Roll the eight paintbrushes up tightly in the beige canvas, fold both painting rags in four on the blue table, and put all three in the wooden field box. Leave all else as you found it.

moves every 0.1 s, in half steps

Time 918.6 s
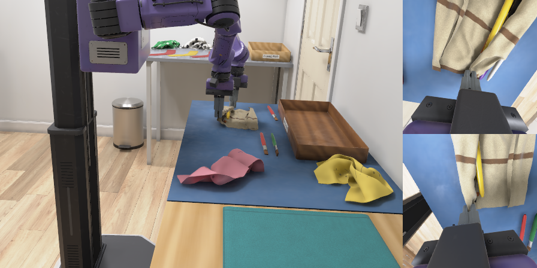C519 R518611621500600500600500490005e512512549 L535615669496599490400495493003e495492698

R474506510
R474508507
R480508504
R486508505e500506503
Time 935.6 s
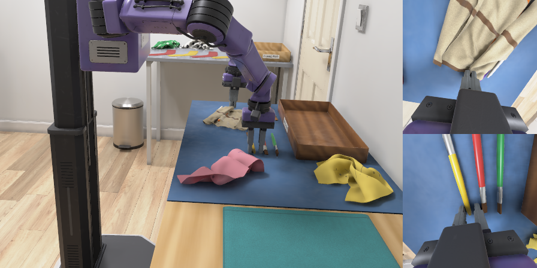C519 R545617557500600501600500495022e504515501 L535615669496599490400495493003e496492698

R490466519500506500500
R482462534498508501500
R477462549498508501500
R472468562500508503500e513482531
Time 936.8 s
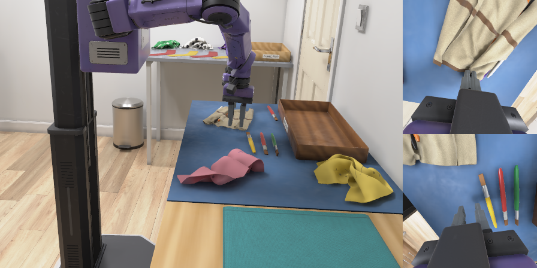C519 R531607586499600501599501483026e510507518 L535615669496599490400495493003e495492698

R468498573e514502562
R469500574500506500500e513506563
R469502574500506500500
R471504573500506500500
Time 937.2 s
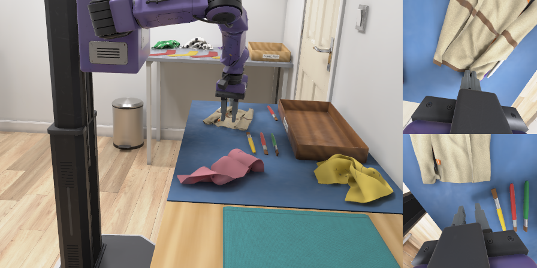C519 R525607600498600500598502479025e512507529 L535615669496599490400495493003e495492698

R471504573501506502500
R474506573501506502500
R475508572501508502500e501514562
R480512565500508500500e500520558
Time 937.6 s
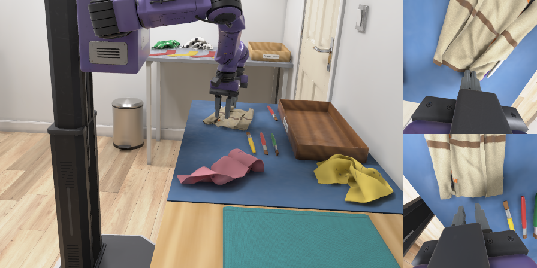C519 R521608612497600500597503475025e513509540 L535615669496599490400495493003e495492698

R483512554500508500500
R489512539
R495508525501504502500
R499504514
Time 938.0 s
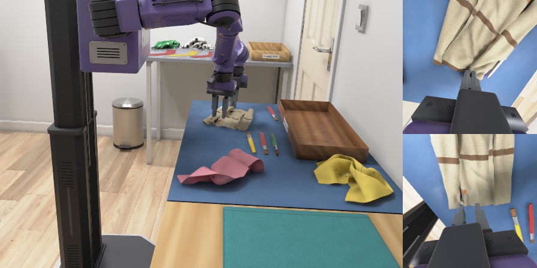C519 R519610619497600500596503472025e513511547 L535615669496599490400495493003e495492698

R500502506
hold
hold
R495502504500502500503
R491504511
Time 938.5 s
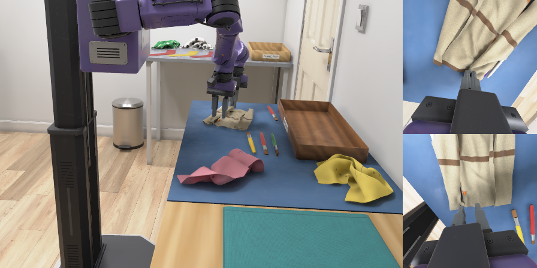C519 R519610619497600501596503472028e513512548 L535615669496599490400495493003e495492699

R485508516
R483508520500502500500
R483508517
R485508516500502500500
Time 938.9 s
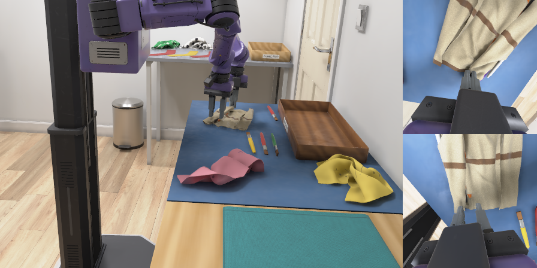C519 R516612622496600500595503470028e512512551 L535615669496599490400495493003e495492699

hold
R494502505
R498500501
hold
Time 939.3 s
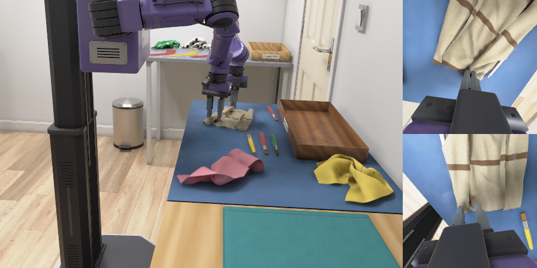C519 R515612624496600500595504470028e512513552 L535615669496599490400495493003e495492699

hold
R494500500500502500500
R486500499
R476500500500504500500
R469500498500506500495
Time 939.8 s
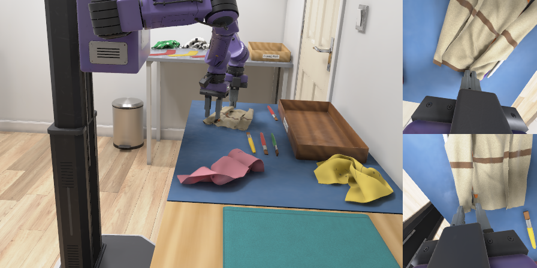C519 R512612624497600500595503468028e512512553 L535615669496599490400495493003e495492699

R466504498500510500500e498494504
R465508496500512500496e498494504
R470516497499512498500e500506506
R476522497500512500500e499508508
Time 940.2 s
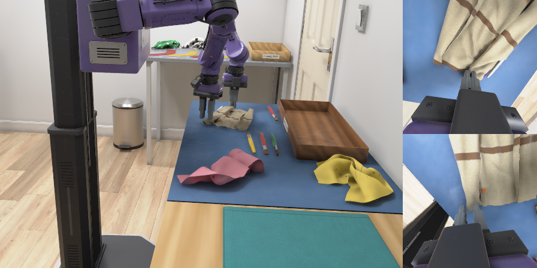C519 R507614623497600500593503462020e511511554 L535615669496599490400495493003e495492699

R486526499500510500500
R493522498
R497516500500504500500
hold
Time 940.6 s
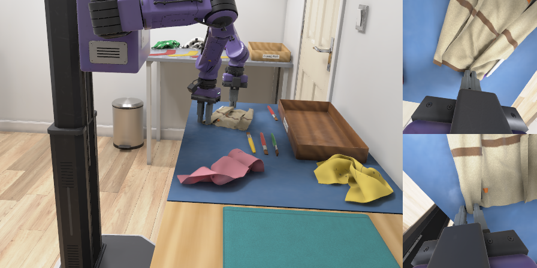C519 R506618623497600501591503459020e511513555 L535615669496599490400495493003e495492698

R500502500
hold
hold
hold
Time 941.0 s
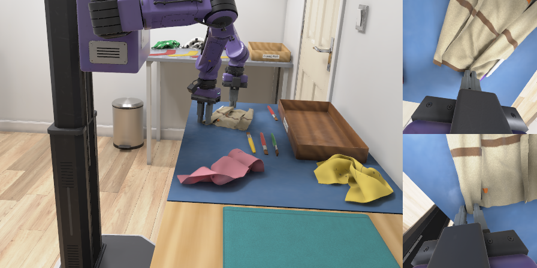C519 R506618623497600501591503458020e511513555 L535615669496599490400495493003e495492698

hold
hold
R500500500500500500496
hold
hold
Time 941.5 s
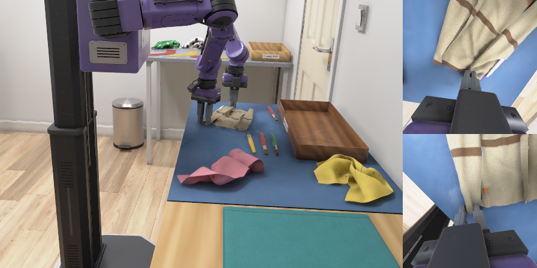C519 R506618623497600501591503458020e511513555 L535615669496599490400495493003e495492698

hold
hold
R500500500498500501496
hold
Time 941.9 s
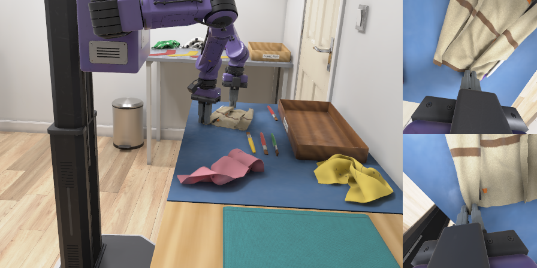C519 R506618623497600500591503458012e511513555 L535615669496599490400495493003e495492698

hold
hold
R499500498500500500497
hold
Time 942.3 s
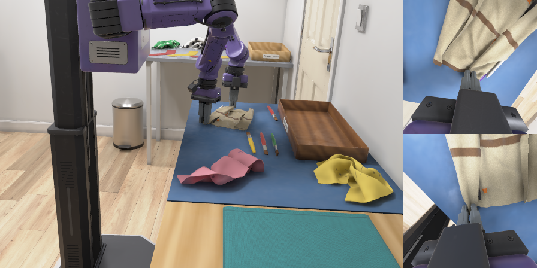C519 R506618623497600500591503458009e511513555 L535615669496599490400495493003e495492698

R502502499500500500497
hold
hold
hold
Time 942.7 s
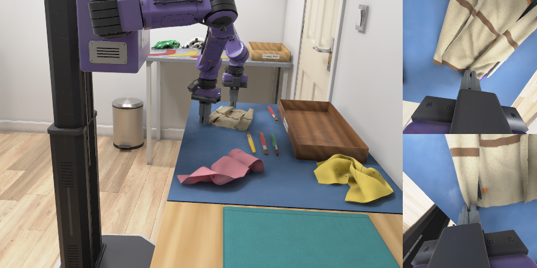C519 R506618623497600500591503458006e511513555 L535615669496599490400495493003e495492698

hold
hold
hold
hold
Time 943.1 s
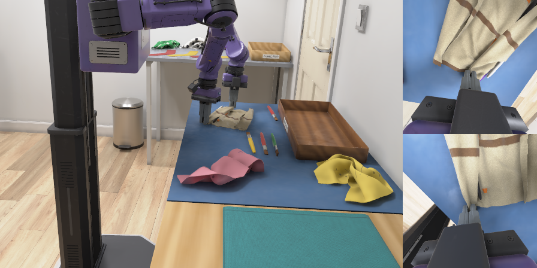C519 R506618623496600500591503458005e511513555 L535615669496599490400495493003e495492698

hold
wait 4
R500500500
R501496502
R500490503500498500500
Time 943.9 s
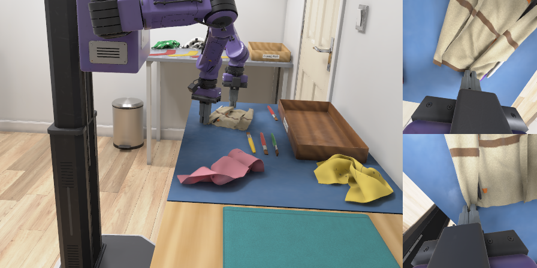C519 R506617623496600500591503458005e511513555 L535615669496599490400495493003e495492698

R502482506500496500500
R501476507502494499500
R504472507502494499500
R504470507500494500500
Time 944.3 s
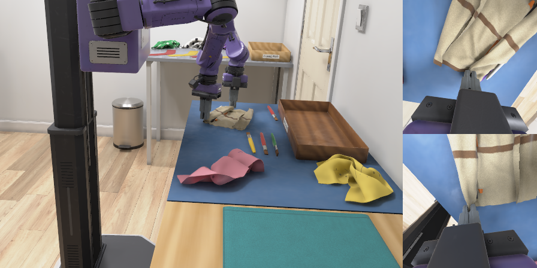C519 R506614624497600500592503461005e511511555 L535615669496599490400495493003e495492698

R504470507500494500500
R502472509500494500500
R502476506
R501480504500496500497
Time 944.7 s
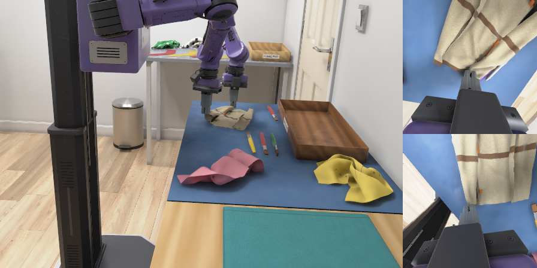C519 R507609625497600500593503464003e511508555 L535615669496599490400495493003e495492698

hold
R500494503
R501498502500500500506e502506496
hold
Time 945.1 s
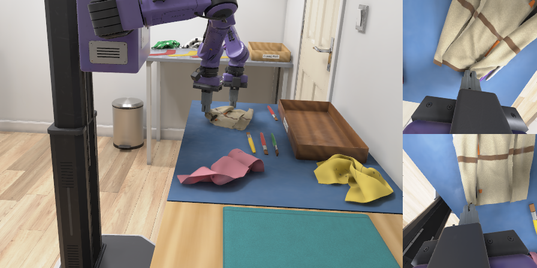C519 R507608626497600500594503465003e511507555 L535615669496599490400495493003e495492698

hold
hold
hold
hold
R504494499500498500500
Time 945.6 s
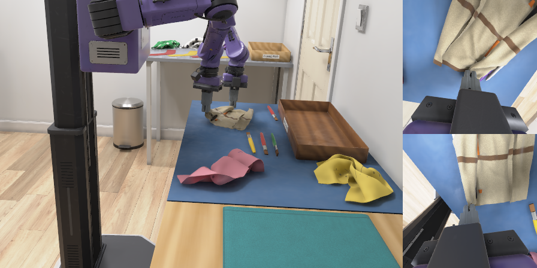C519 R507608626497600500594503465003e511508554 L535615669496599490400495493003e495492698

R510490499500496500500
R521484500500494497500
R528482499500492497500
R537482500500492497500
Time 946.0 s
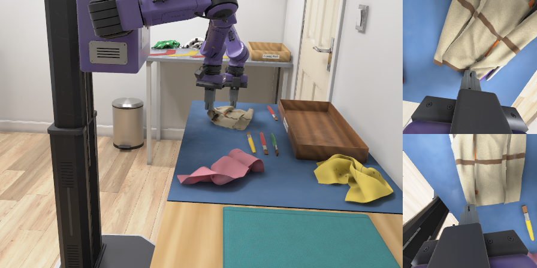C519 R511605626498600500595502468003e511507554 L535615669496599490400495493003e495492698

R540486497500494497500
R543490497500494497500
R544492496500494497500e504508489
R543494497500494497500e505516490
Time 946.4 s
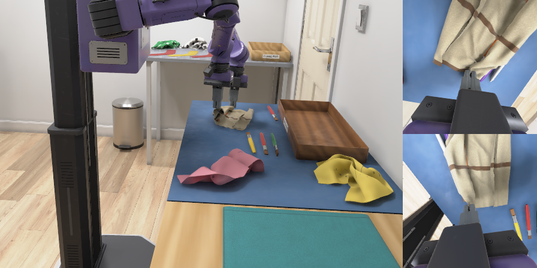C519 R517603625499600500596501471003e511507552 L535615669496599490400495493003e495492698

R541498496500494497500e503512492
R536500495e503512497
R529502496499496498500
hold
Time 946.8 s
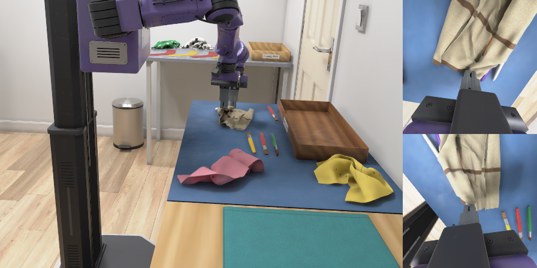C519 R524603625500600500597500474003e512509551 L535615669496599490400495493003e495492698

R507500499500498500500
hold
hold
hold
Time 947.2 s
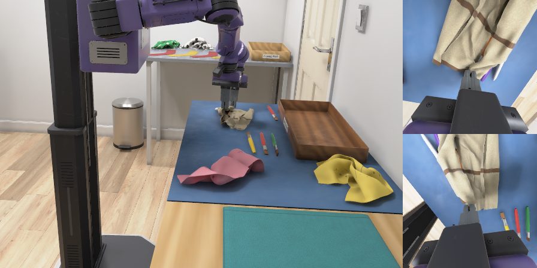C519 R524603625500600500597500475003e512510551 L535615669496599490400495493003e495492698

L500500500500500500510
L500500500500500500506
hold
hold
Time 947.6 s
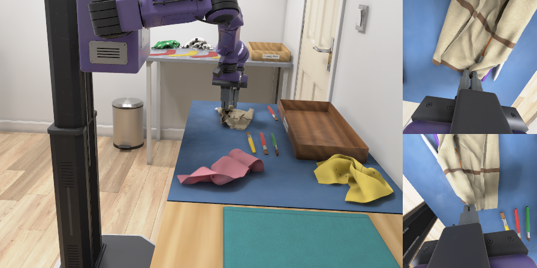C519 R524603625500600500597500475003e512510551 L535616669496599490400495493008e495492699

L500500500500500500508
L500496503
L500494503
L500488506
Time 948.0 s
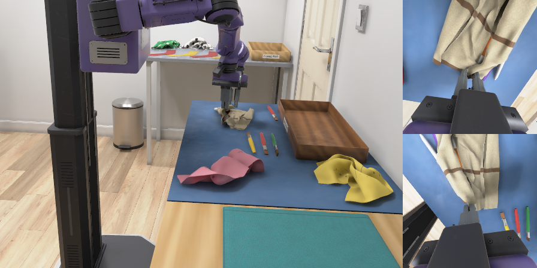C519 R524603625500600500597500475003e512510551 L535615669496599490400495493016e495492699

R498500501 L498484507500502500508
L492478512500504500500
L485476516498508501505
L477476520498508501500
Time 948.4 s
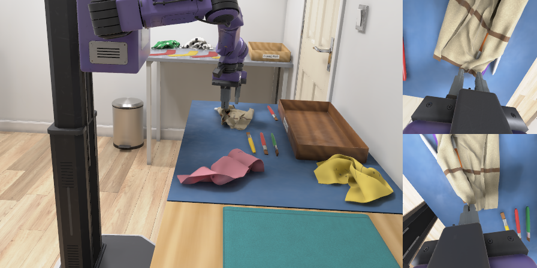C519 R524603625500600500597500475003e512510551 L534612671496599489400495495029e492490701

L472482519498508501506
L465490517500508500500
L462498514500508500506
L462506512500508500500
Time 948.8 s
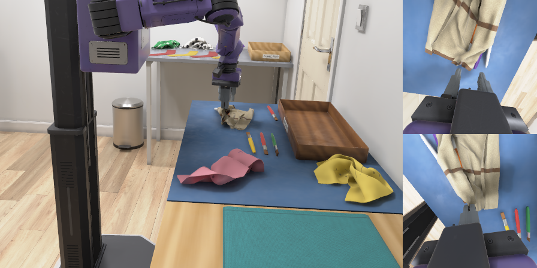C519 R524603625500600500597500475003e512510551 L528610674495599489400495500041e488487704

L464512507500508500503
L471516504501508502500
L479516500500506500500
L489510499500504500500
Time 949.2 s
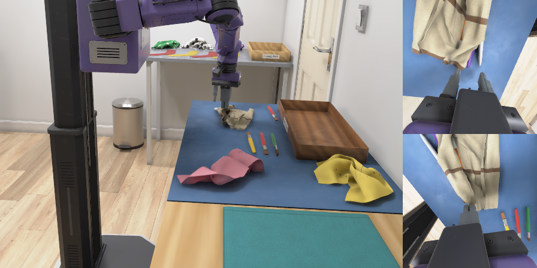C519 R524603625500600500597500475003e512510551 L523612675495599489400495504044e487487705

hold
hold
L499500498
hold
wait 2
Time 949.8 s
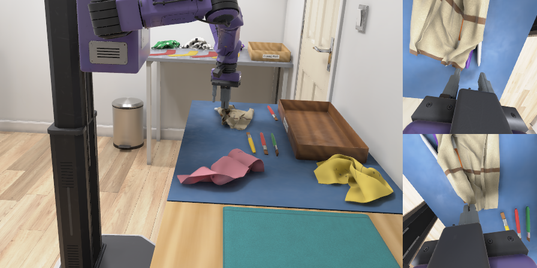C519 R524603625500600500597500475003e512510551 L523613675495599489400495505044e487487705

L496500495501498502496
L491502489501496502500
L486504481501492502495
L482506476500490500500
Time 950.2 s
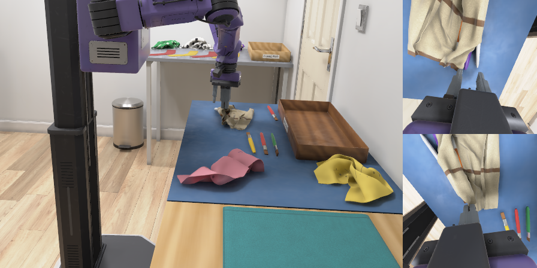C519 R524603625500600500597500475003e512510551 L521613673494599490400494503035e489486703

L480508475500488500495
L479512476500488503500
L483518480500486503495
L486524483500488503500
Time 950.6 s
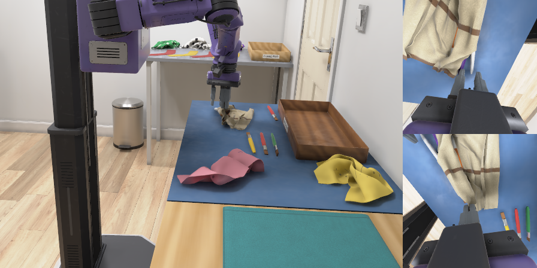C519 R524603625500600500597500475003e512510551 L518615669494599489400493495025e491485699

L491524489500488500495
L493520492500492500500
L497512497500494500500
L499506498
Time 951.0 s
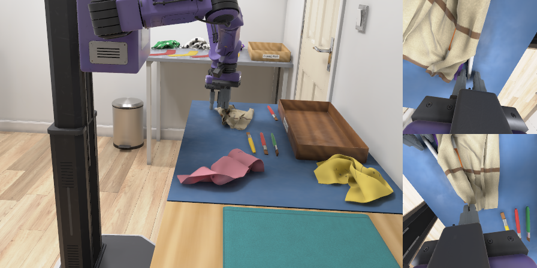C519 R524603625500600500597500475003e512510551 L517618668494599489401493490020e495487696

hold
L500502500500500500495
hold
L500502500500500500495
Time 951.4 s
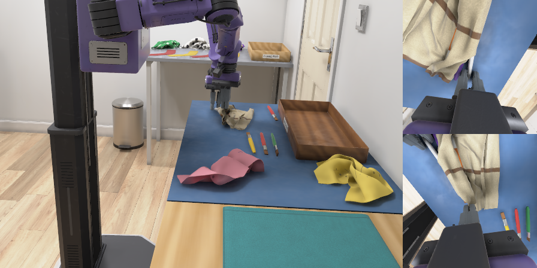C519 R524603625500600500597500475003e512510551 L517618668494599489401493489015e495487695

hold
L500502500500500500497
hold
hold
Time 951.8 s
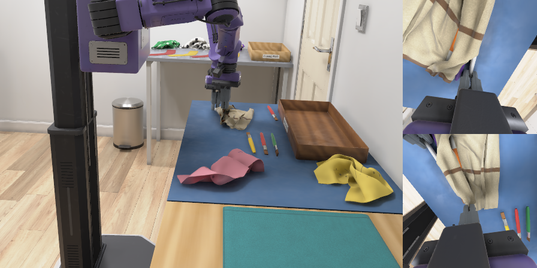C519 R524603625500600500597500475003e512510551 L517619668495599489401493489007e495487695

hold
L500502500500502500497
hold
hold
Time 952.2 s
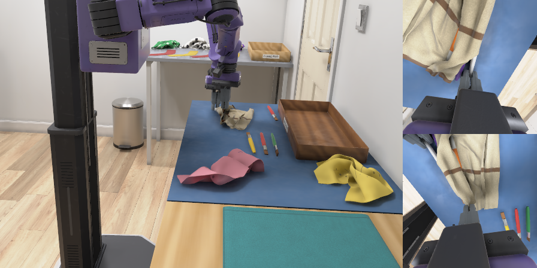C519 R524603625500600500597500475003e512510551 L517619668495599489401493489007e495487695

hold
hold
hold
hold
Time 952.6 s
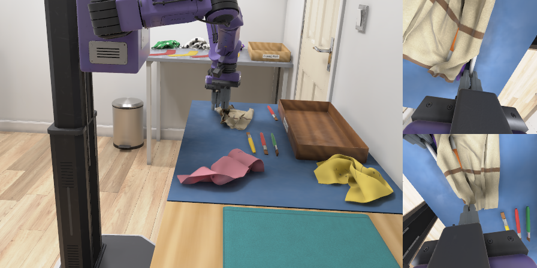C519 R524603625500600500597500475003e512510551 L517619668495599489401493489007e495487695

hold
hold
L498502504
L498502510
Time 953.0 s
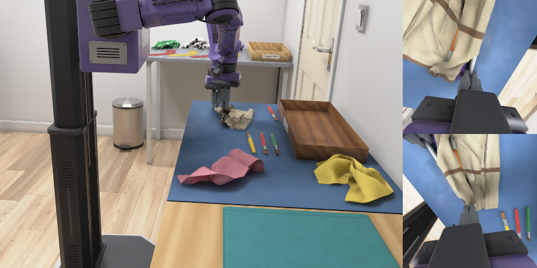C519 R524603625500600500597500475003e512510551 L517619668495599489401493489007e495487695

L497502518
L495500525
L496500532
L496500535
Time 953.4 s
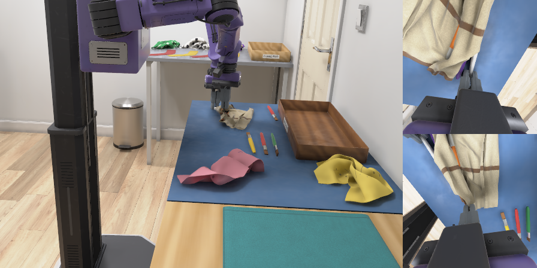C519 R524603625500600500597500475003e512510551 L517619671495599489401493489007e493487698

L496500535
L496500535
L495500536
L496500538
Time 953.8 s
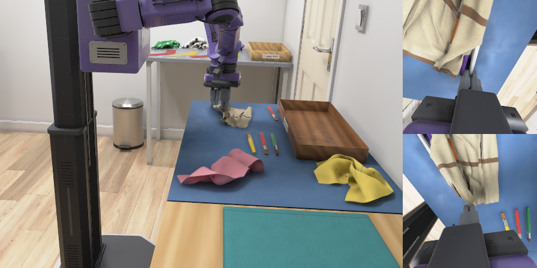C519 R524603625500600500597500475003e512510551 L516618677495599489401493489007e490488703

L496498538
L496498538
L496498535
L495500531
